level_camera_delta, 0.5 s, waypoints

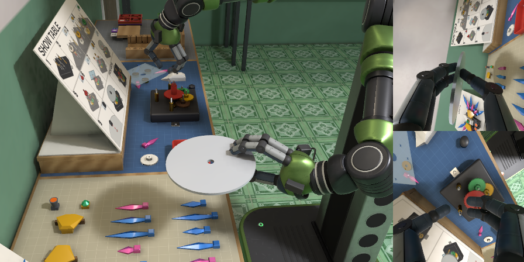R -81 513 1097, 0 100 1, 88 0 -48, 26, tips 0 -22 129, 12 21 130, -12 21 131. L 89 448 603, -91 -17 37, -16 98 7, 0, tips 0 9 144, 12 -7 146, -12 -6 146. Base. Camera 625, 1 56 83, 100 -2 0

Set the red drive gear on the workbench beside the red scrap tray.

R522502461499494500501t500500500i500500500m500500500 L500500500500500500500t500475486i500527483m500523487 B500500500
